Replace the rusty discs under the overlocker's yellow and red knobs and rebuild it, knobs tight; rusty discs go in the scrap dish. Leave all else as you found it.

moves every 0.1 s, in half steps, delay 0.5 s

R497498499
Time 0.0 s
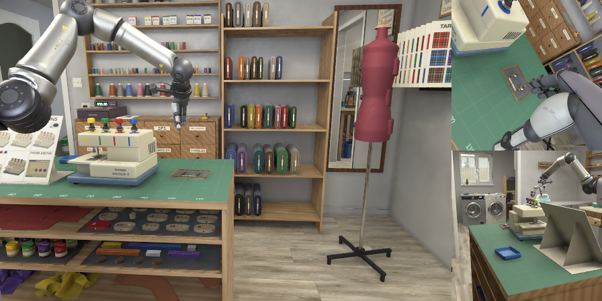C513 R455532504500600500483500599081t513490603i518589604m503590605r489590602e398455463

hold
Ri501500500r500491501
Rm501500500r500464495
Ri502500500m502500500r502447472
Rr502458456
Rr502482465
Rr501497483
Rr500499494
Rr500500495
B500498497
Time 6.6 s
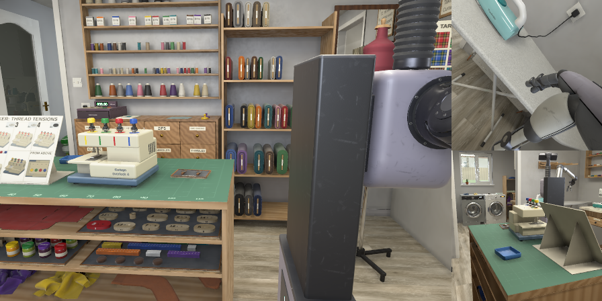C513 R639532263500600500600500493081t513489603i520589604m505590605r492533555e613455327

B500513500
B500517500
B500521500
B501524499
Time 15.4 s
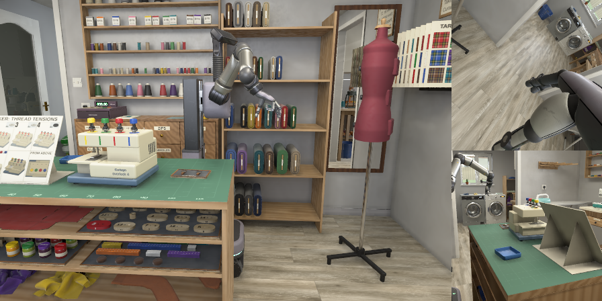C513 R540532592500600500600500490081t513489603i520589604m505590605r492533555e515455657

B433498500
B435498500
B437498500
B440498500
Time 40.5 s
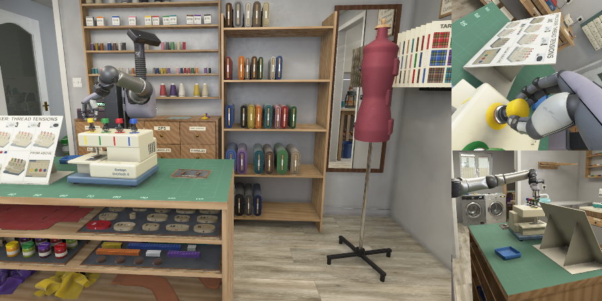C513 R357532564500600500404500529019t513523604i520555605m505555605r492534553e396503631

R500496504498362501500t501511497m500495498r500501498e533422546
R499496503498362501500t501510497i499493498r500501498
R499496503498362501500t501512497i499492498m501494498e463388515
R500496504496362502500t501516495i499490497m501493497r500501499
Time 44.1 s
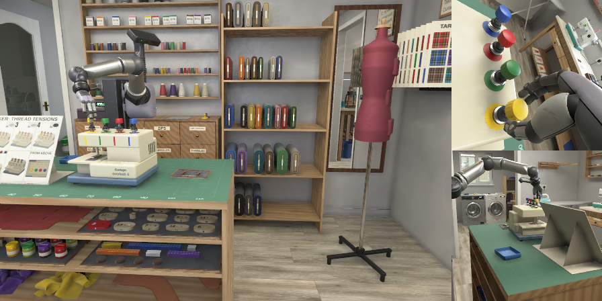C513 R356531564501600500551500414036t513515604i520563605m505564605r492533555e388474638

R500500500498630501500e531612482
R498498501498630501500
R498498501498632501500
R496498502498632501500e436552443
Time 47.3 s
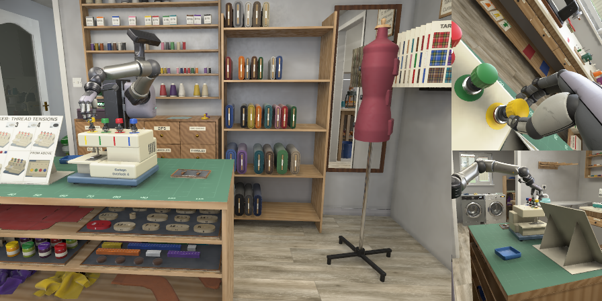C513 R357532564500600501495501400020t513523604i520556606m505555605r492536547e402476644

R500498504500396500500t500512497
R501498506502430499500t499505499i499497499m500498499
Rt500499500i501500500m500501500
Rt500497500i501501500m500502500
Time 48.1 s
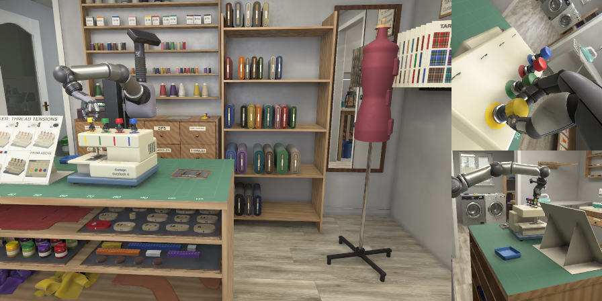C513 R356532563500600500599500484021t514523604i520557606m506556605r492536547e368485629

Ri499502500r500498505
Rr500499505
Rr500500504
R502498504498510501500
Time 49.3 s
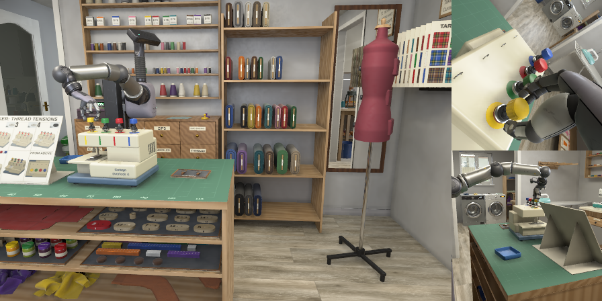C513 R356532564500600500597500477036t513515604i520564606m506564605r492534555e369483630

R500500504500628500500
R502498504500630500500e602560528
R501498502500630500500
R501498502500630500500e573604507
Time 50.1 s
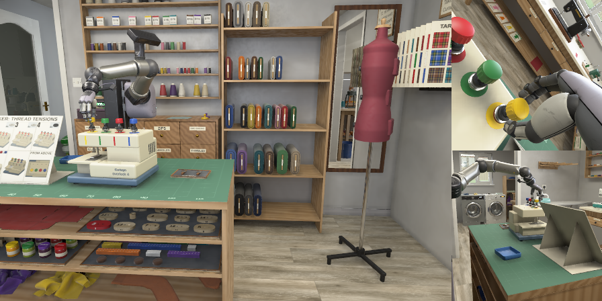C513 R356532564501600500490501400036t513515604i520564606m506564605r492534555e404478643

R497496504499630503500t499502500i500496500m500497500
R497498504499616503500t499505500i500494500m500495500
R497498504499596503500i500493500m500495500
R498498505500564500500t500504500i500494500m500495500
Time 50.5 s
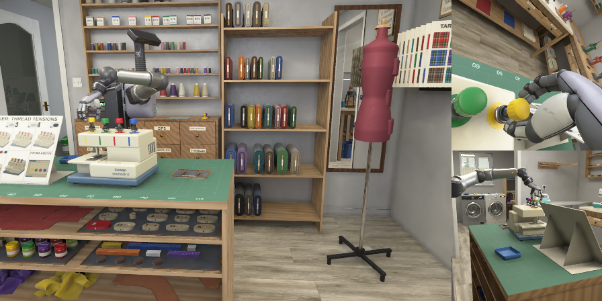C513 R357532564501600501425501433036t513515604i520564606m506564605r492534555e414495643

Rt500504500m500495500
Rt500504500
R502498504t501510498i499493498m500495498
Rt503524492i498485495m499489495r500500498
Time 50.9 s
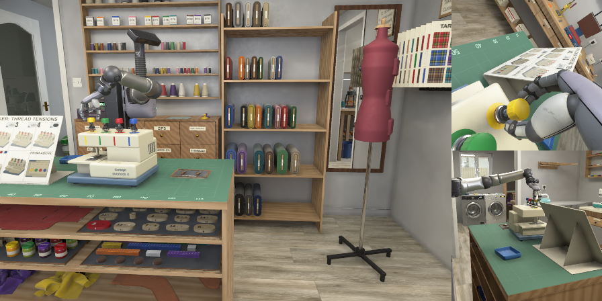C513 R357531564500600500400500501031t512517604i520560606m506561605r492534555e404503635

Rt503529487i498482493m499486493
R501498502500492500500t503522492i498486495m499491496r500500497
R501498502498468501500t503519494i498488496m500493497e534514514
R501496502498436501500t502516495i498490497m500494498r500500498
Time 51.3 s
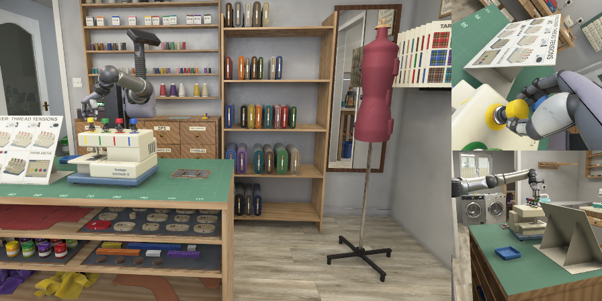C513 R356531564500600500404499529023t512520605i520556606m506556606r492534555e396503631

R501496502500402500500t502513496i499491497m500496498r500500498
R501498502500378500500t502510498i499493498m500497499r500500498e581478555
R501498502500364500500t502508498i499493498m500497499r500500498
R502496504498360501500t502508498m500497499r500501498e539424549
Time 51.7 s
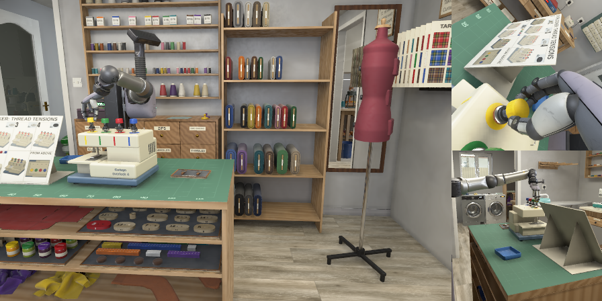C513 R356532564500600500404500526019t512523604i520554606m505554604r492534552e396503631

R502496504496362502500
R500496504496364502500t502512497i499491497m500496498r500501499e470386520
R500496504496362502500t502515496i498489497m500494498r500501499
R499496503498360501500t502517494i498488496m500493497e408402487
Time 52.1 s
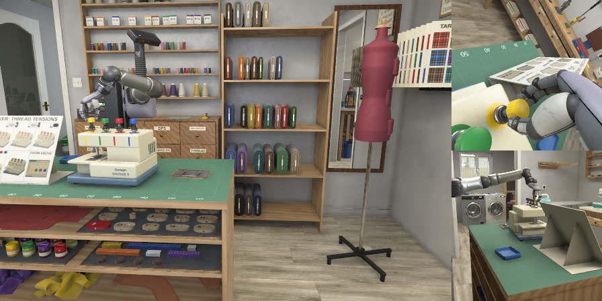C513 R356532564501600501404501471020t512522604i520555606m505555605r492534550e408503637

R501496502498358501500r500501499
R501496502497358499500t502516495i498487496
R501496502497358499500t502518495e375486455
R502496504497358499500t502518494i498487496
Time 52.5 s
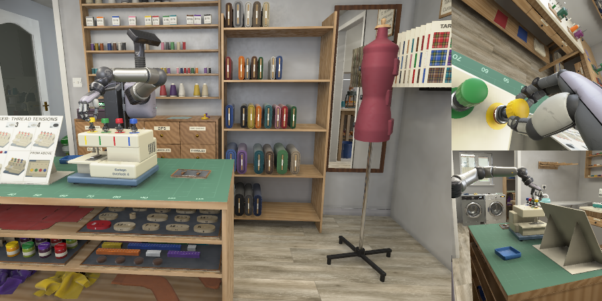C513 R356532564501600501454501411020t512522604i520555606m505555605r492535548e412488644

R500496504497358499500t502517495i498488496m500494498e386548442
R500496504499364498500t501515496i499489497m500495499e395572442
R500496504499382498500t501514496m500496499
R501498506500408500500t500509498i499493498m500497499
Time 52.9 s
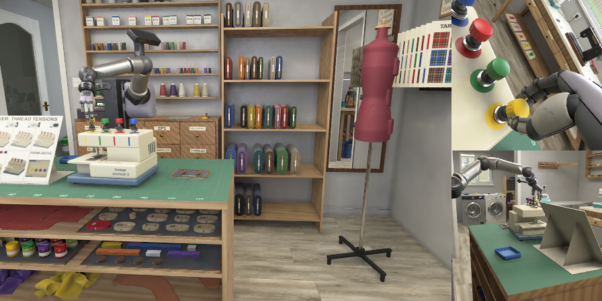C513 R356532564500600501534501406020t513523604i520555605m505554604r492536547e395473641

R501498506500444500500t500502499i499498499m500499499
Rt500499500i499501500m500501500
Rt500497500i499502500m500502500
Rt500496500i500503500m500503500
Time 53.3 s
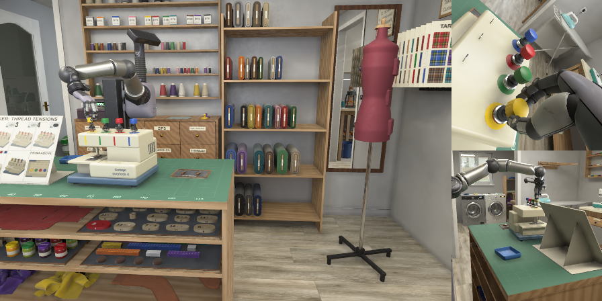C513 R356532563500600500591500459020t513523604i520555606m505554605r492536547e376478633

Rt500495500i500505500m500505500r500500501
Rt500495500i500506499m500507499r500499504
Ri500504499m500505500r500498505
Rt499498500r500498506
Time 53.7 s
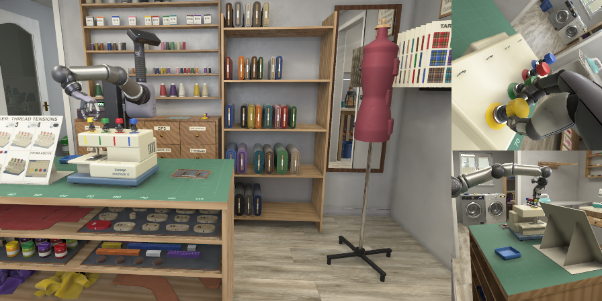C513 R356532564500600500600500490023t513521604i520557606m505556605r492536547e366487629

hold
R502498504500504500500r500500503
R502496504500514500500
R502496504500536500500r500500501
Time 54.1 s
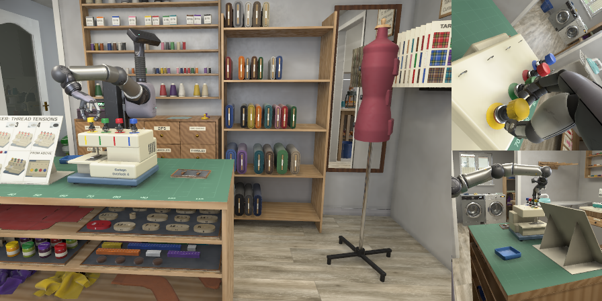C513 R356531564500600500600500490034t513516604i520563605m505562605r492535550e366487629

R503496501500570500500e561456522
R504498503500600500500
R505498504500620500500e604450540
R503498505501626502500
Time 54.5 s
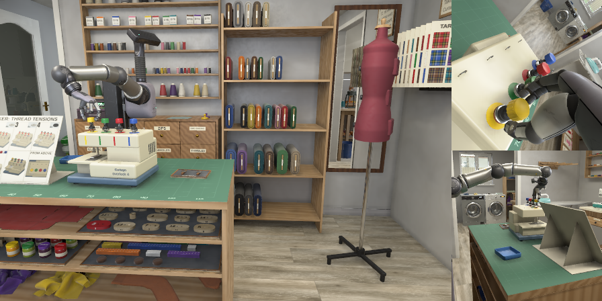C513 R356532564501600500599500489037t512515604i520564605m505564605r492534555e366487629

R503500505501628502500
R502500504500628500500e609500545
R500500504500628500500
R500500504500628500500
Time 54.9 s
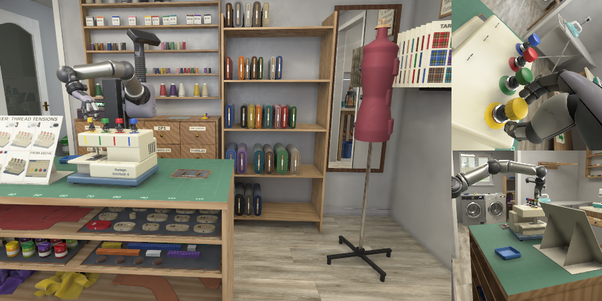C513 R356531563501600500586499450037t512515604i520564605m505564605r492534555e374480632

R501498502500628500500e596568524
R503498501498630501500
R502498499498630501500
R502500499498630501500e533608485
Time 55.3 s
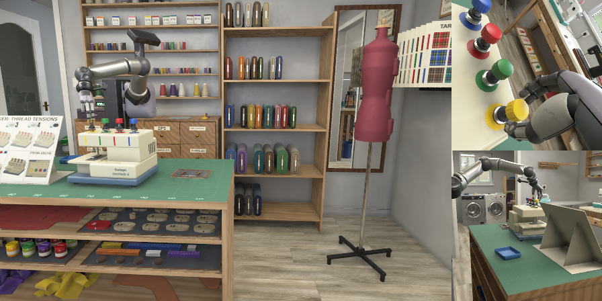C513 R357531564500600500529500404037t512515604i520564605m505564605r492534555e393475639

R498498501498630501500
R496498502498632501500
R497498504498632501500e445556447
R497498504498626501500t500505500i500495500m500495500
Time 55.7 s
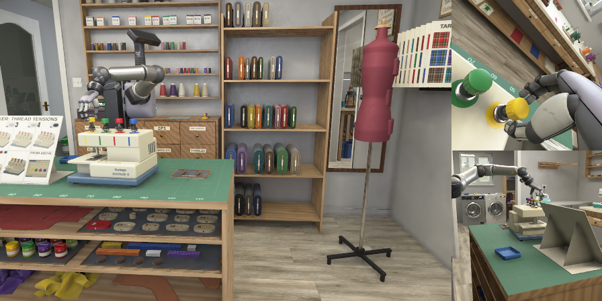C513 R357531564500600501456501410037t512515604i520564605m505564605r492534555e409484644

R497498504499608503500i500491500
R497498504500584500500i500496500m500495500
R498498505500552500500t500503500i500496500m500495500
R500498504t500503500i500497500m500496500
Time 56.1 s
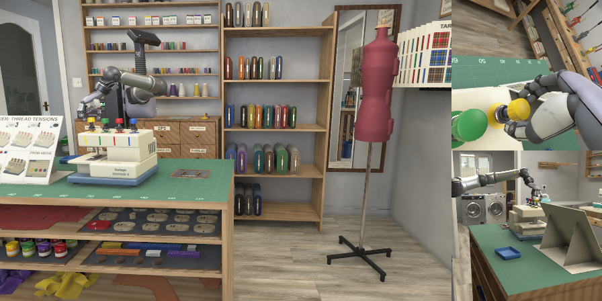C513 R357532564501600501407501464037t512515604i520564605m505564605r492534555e412500641

Rt500499500i500499500m500499500
Rt501510498i500497499m500496498r500500499
Rt503526491i499489496m500489495r500500497
R499498503500498500500t505537482i498482493m499483491
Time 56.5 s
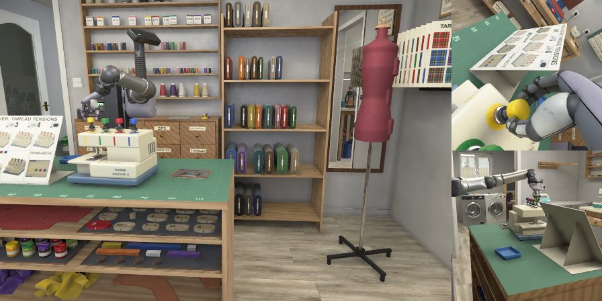C513 R356531564500600500403500523026t513519604i520558605m505559605r492534555e400503632

R499496503500482500500r500500498
R499496503500456500500t505536483i497480493m499481492r500500498e545512522
R499496503500422500500t505534483i497481493m500482492r500500498
R499496503500390500500t505531485i497483494m501484493r500500498
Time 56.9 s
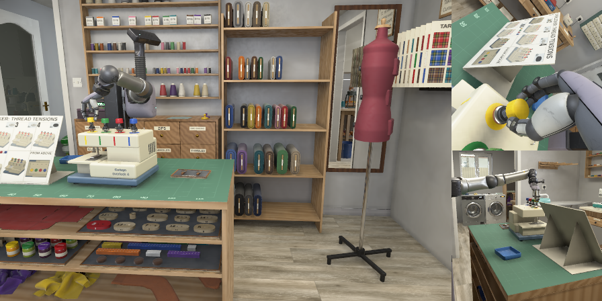C513 R357531564500600500404500529021t513521604i520556605m505555604r492534555e396503631

R501498502498370501500t504526490i497487496m501488495r500500498e581474560
R501498502498362501500t504519494i497491497m500492497r500500498
R501498502498362501500t503513496i497494498m500494498r500501498e528418544
R501496502498364501500t502509498i498496499m501497499r500501498
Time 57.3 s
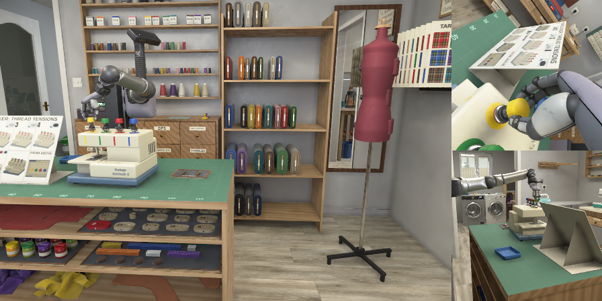C513 R357532564500600500401500515018t512523604i521554605m503554604r492534552e399503632

R501496502496364502500t500505499i499497499m501498499
R501498502496362502500t500508498i500495499m500497499r500501499e425390499
R499498503496360502500t501514496i499492498m500494498
R501498502498358501500t501520494i499489497m500491497e386442467
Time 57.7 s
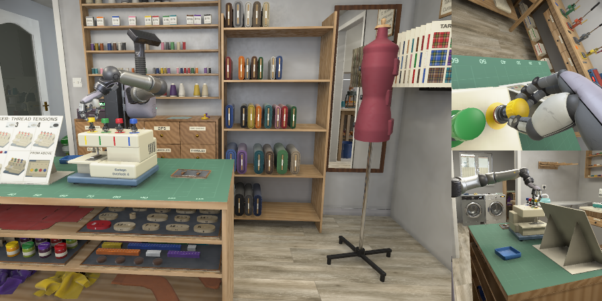C513 R357531564501600501417501445019t513523604i520555605m504554605r492534549e412500641

R501496502498356501500t502523492i498487496m500489496
R501496502498356501500t502523492e379498450
R502496504497356499500t502522492
R502496504497358499500t501521493i499489497m500491496
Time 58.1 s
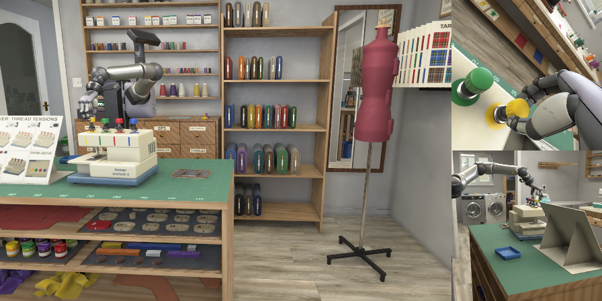C513 R356531564501600501481501402021t513522604i520556605m505555605r492535547e407481644

R500498504499372498500t501518494i499491497m500493497
R500498504500392500500t500515496i499493498m500494498
R501498506500424500500t500507498i499496499m500497499
Rt500499500i500499500m500499500
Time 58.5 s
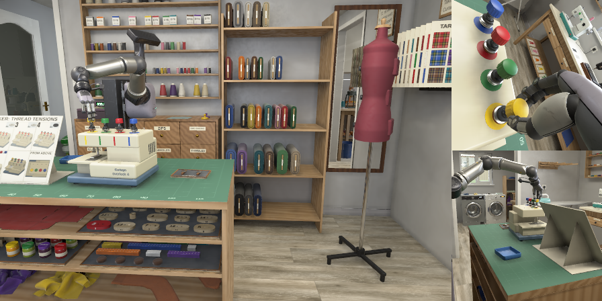C513 R356531563500600501559500420019t513522604i519555605m505554605r492536547e388474639

Rt500498500i500501500m500501500
Rt500497500i500502500m500502500
Rt500497500i500503500m500504500
Rt500494500i500506500m500508500r500499502
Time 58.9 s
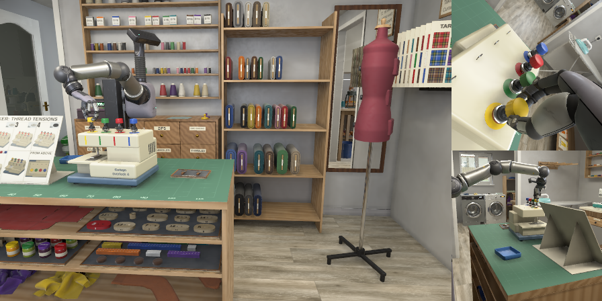C513 R356531563501600500598499479020t514523604i520556605m505554605r492536547e369481631

Rt499496500m500508499r500499504
Rm500505500r500498505
Rm500501500r500499505
Rr500500504
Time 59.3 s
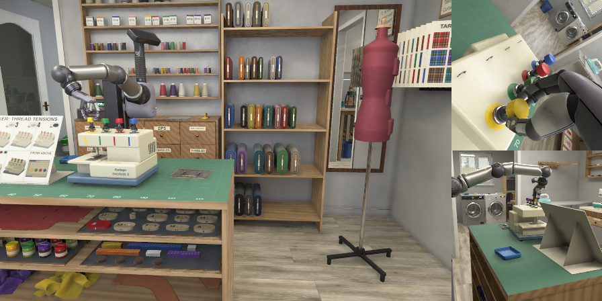C513 R356531564501600500600499491025t514520604i520558605m505557606r492536547e365486629

R502496504498508501500r500500503e512500498
R502496504498520501500
R502496504500548500500
R504498503500582500500
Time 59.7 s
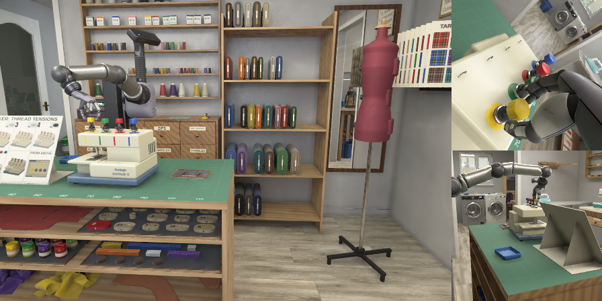C513 R356531564501600500600499490036t513515604i520563605m505564605r492534552e365486629

R502498504500610500500
R505498504501624502500e605450545
R503500505501628502500
R502500504500628500500
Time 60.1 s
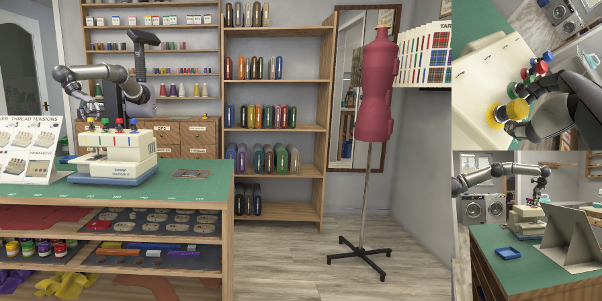C513 R356531564501600500599499483036t513515604i520563605m505564605r492534555e367485629

R502500504500628500500e610506542
R502500504500628500500
R502500504500628500500e607556528
R501498502500628500500
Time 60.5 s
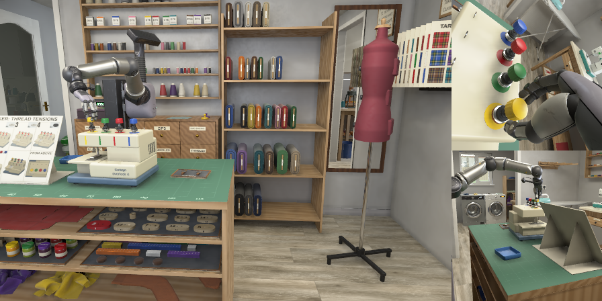C513 R356531564500600500571500429036t513515604i520563605m505564605r492534555e380475635

R503498501498630501500e580602506
R500498500498630501500
R500500500498630501500
R498500501498630501500e493598465
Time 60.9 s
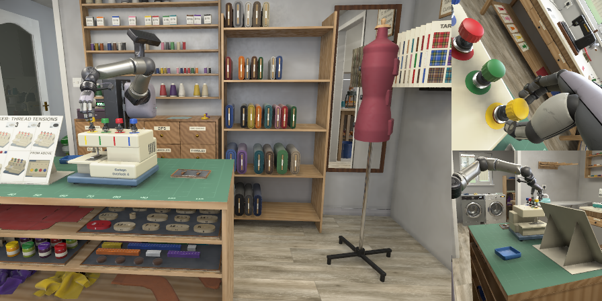C513 R356531564500600501503501400036t513515604i520563605m505564605r492534555e398475642

R498498501498632501500
R497498504498632501500i500499500m500499500
R497496504498620501500t500505500i500495500m500495500
R497496504498602501500
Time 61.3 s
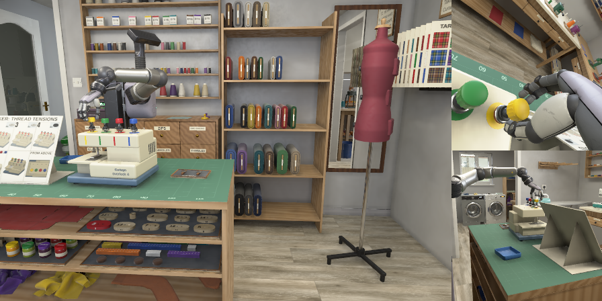C513 R357531564500600501435501424036t513515604i520563605m505564605r492534555e412489644

R498498505500570500500i500494500m500495500
R498498505500538500500t500504500i500495500m500495500
Rm500496500
R502498504500504500500i500498499m500498499
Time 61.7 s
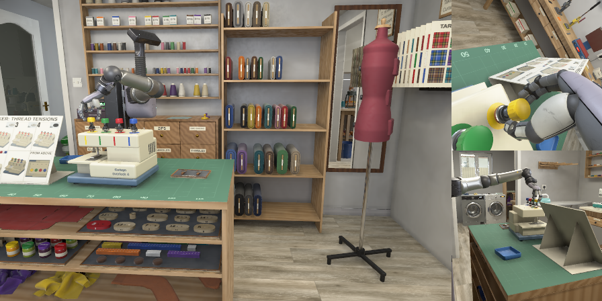C513 R357531564501600500401501490035t513515604i520563605m505563605r492534555e409502638

Rt501518495i499491497m500493497r500500498
Rt503529489i498485495m499487494
R499498503500494500500t503531486i498484494m499486493r500500497e503506501
R499498503500472500500t503531486i498482493m499485493e527514513
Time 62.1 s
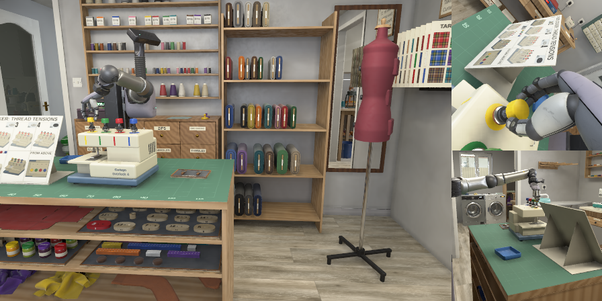C513 R356531564500600500404500528024t513520604i520556606m505556605r492534555e397502631

R500496504500444500500t502530487i498483494m500485494r500500498
R500496504500408500500t502527489i497485495m500487495r500500498
R502498504498382501500t502523491i497488496m500489496r500500498e585482555
R500498504498366501500t501519494i498490497m500491497r500500498e574462561
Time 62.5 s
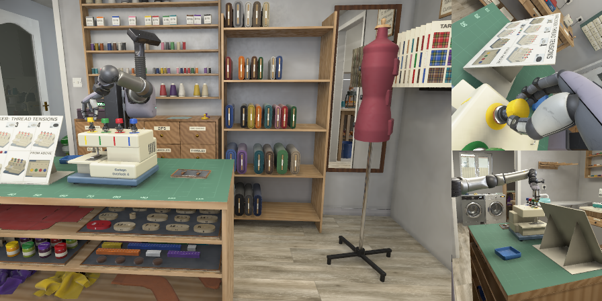C513 R357531564500600500404500529019t513523604i520555605m505555604r492534554e396502631

R500498504498362501500t501514496i499492498m501493498r500500498
R499498503498362501500t500511497i499493498m501495498r500501498
R499498503496364502500t500507499i499495499m500497499e472382524
R499498503496362502500t500506499
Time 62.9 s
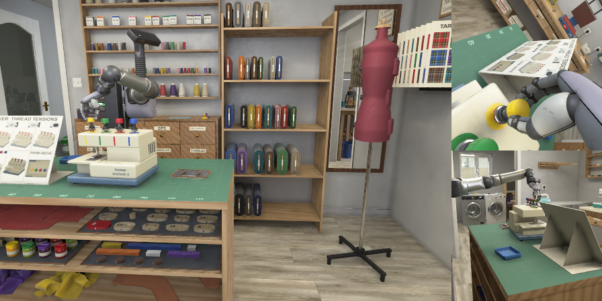C513 R357531564501600500400501494019t513523604i520554605m505555605r492534551e404503635

R499498503496362502500t500510498i499494499m500495499r500501499e410398493
R499498503498360501500t500510497i499493498
R499498503498358501500m500494498
R499498503497356499500t500509498m500495498r499501499e375482455
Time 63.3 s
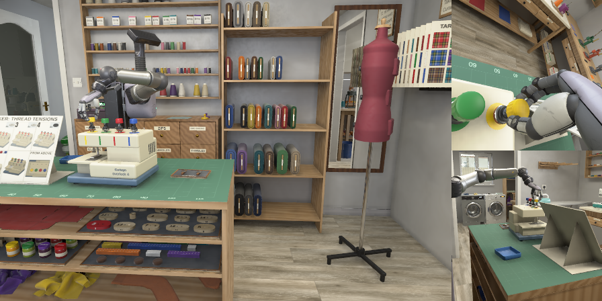C513 R357531564501600501435501424020t513522604i520555605m505555605r492534548e413493643

R499498503499356498500t500511497m500494498
R499498503499356498500t500514496i499492498m500493498e385546440
R499498503499360498500t500516495i499491497m500493497e393570441
R500500504499378498500
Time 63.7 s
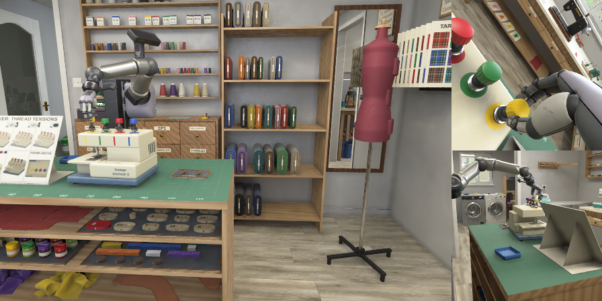C513 R357531564500600501509501400021t513522604i520555606m505556605r492535547e401475644

R500500504502402499500t500514496
R500496504502438499500
R501494506500468500500
R503492505500488500500t501515496m499491497
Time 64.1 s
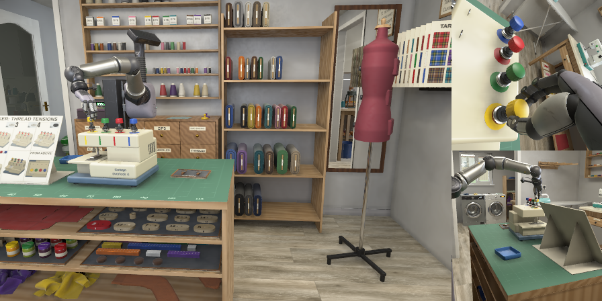C513 R356531564500600500579500439020t513522604i520554605m506555605r491536547e381474636

Rt501516495i498490497
R502496504
hold
hold
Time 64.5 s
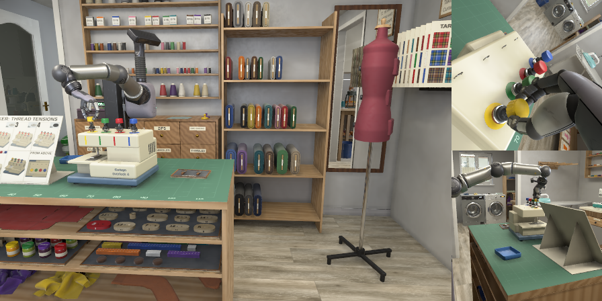C513 R356531563501600500599499487020t513523604i521554605m506555605r491536547e367485630

R502492504t502514496i498492498m500492497
R502484504t502513496m500493497
R503474505500508500500t502512497i498493498
R506466511500520500500t501512497m499494498
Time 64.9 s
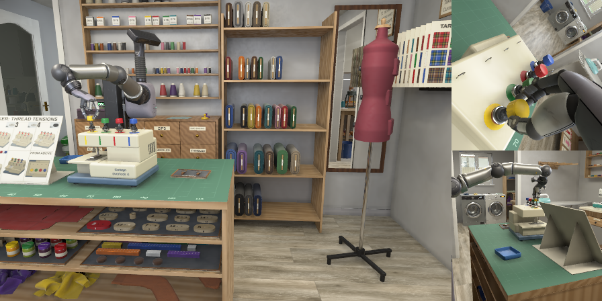C513 R356530564501600500600499490020t513522604i521554605m505555605r491536547e365486629

R513470520500544500500e565450525
R523480531500568500500t501512497m500495498e596438538
R530490541501590502500i499494498e623436553
R536498547501606502500e634444568
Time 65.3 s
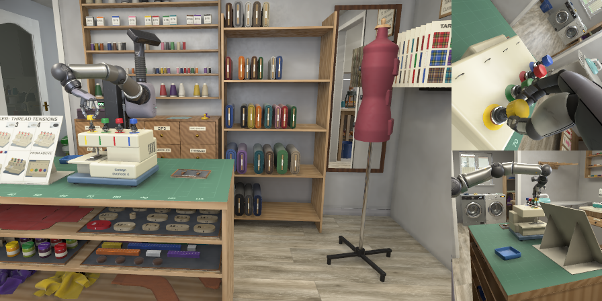C513 R356529564501600500600499490020t513522604i520554605m506555605r491536547e365486629

R536500551503616501500t501511497e642462577
R535502554502622499500e645484584
R530510550500622500500e639512581
R527522543500620500500e628538573
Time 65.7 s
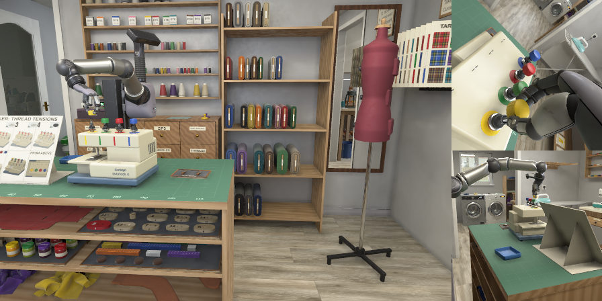C513 R358524567501600500593499463020t513522604i520554605m505555605r491536547e374478633

R517542529500606500500e605556554
R508560516500588500500e577562532
R502570508500560500500e548554514
R499570503500534500500e525540500
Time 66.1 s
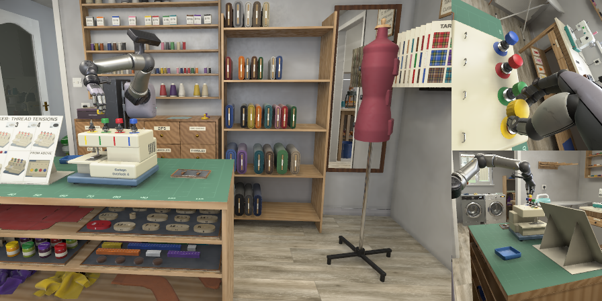C513 R364524574500600500550500413020t513522604i520554605m506555605r491536547e397470645

R499556503e511526494
R499538503m500496499
R499522503t500505499i500497499m500498499
Rt500499500i500501500m500500499
